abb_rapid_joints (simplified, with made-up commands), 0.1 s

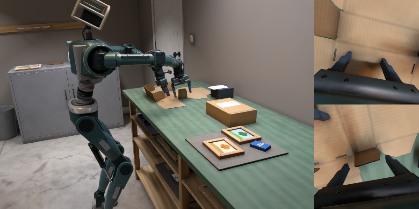R joints 88 16 -105 66 86 -68 -35, 593 -91 49, 18 -1 -98, 98 -5 18, 100. L joints 87 23 -109 86 72 -62 68, 539 83 17, 29 -2 -96, -6 -100 0, 80. Torso joints 410. Base. Camera -167 -1751 560, 31 90 -30, 94 -34 -5
T_ROB_R: MoveAbsJ [88.1,16.1,-105.4,65.7,86.5,-68.5,-35.1], v10, fine, tool0;
T_ROB_R: g_MoveTo 100.3;
T_ROB_L: MoveAbsJ [86.6,22.7,-109.2,86.4,71.5,-62.1,68.0], v10, fine, tool0;
T_ROB_L: g_MoveTo 79.9;
Set_torso [410.2];
Set_base [0.0,0.0,0.0];

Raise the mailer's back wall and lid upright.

T_ROB_R: MoveAbsJ [87.9,15.8,-105.3,65.1,86.6,-68.5,-35.4], v30, fine, tool0;
T_ROB_L: MoveAbsJ [85.5,22.3,-109.7,85.3,71.6,-61.2,67.3], v80, fine, tool0;
T_ROB_L: g_MoveTo 80.0;
Set_torso [409.4];
